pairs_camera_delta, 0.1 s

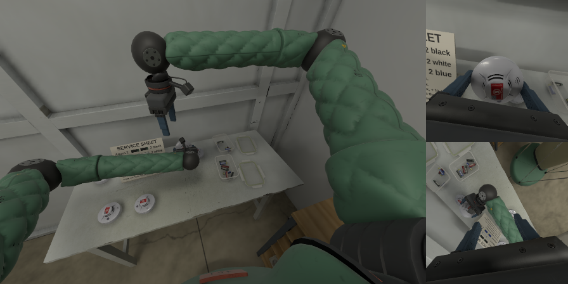R -147 -59 486, 0 74 67, -6 67 -74, 72. L -172 38 853, -32 -23 92, 95 -13 30, 99. Base. Head -17 42. Camera 759, 0 -74 -68

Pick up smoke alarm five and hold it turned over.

R: position x=+0 y=+0 z=+0 | L: position x=-12 y=-43 z=-22 rotation rx=+16.7 ry=-3.7 rz=+3.4 grip=-10 | base forward=+0 left=+0 turn_left=+0.0 | head pan=+0.1 tilt=+0.0
